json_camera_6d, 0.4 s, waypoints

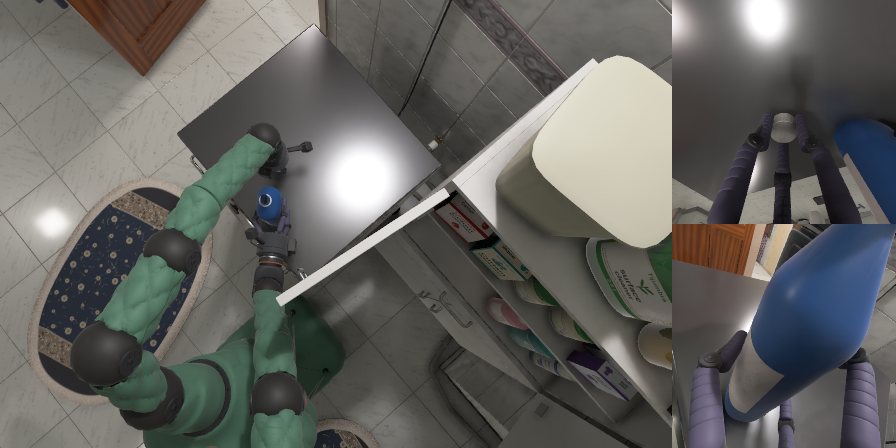R -162 -53 1152, 6 -95 32, 51 -24 -83, 86. L -167 -169 1210, 0 11 99, 66 74 -8, 30. Camera 2086, 0 -11 -99
{"right": {"position": [-0.162, -0.053, 1.152], "rotation": [-0.859, -0.209, -0.468, 0.509, -0.243, -0.826], "gripper": 0.086}, "left": {"position": [-0.167, -0.169, 1.210], "rotation": [0.748, -0.660, 0.076, 0.664, 0.743, -0.083], "gripper": 0.030}}

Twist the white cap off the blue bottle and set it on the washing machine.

{"right": {"position": [-0.162, -0.053, 1.152], "rotation": [-0.860, -0.209, -0.466, 0.507, -0.241, -0.827], "gripper": 0.077}, "left": {"position": [-0.166, -0.166, 1.236], "rotation": [0.748, -0.660, 0.072, 0.664, 0.744, -0.081], "gripper": 0.000}}
